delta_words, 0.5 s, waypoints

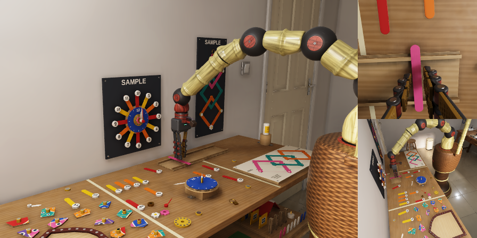R 15 476 1407, 0 100 0, -72 0 -69, 22. Base. Camera 527, 0 21 98, 100 -1 0

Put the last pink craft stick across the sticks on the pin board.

R left 1 down 20 away 4 ccw 1 B500500500
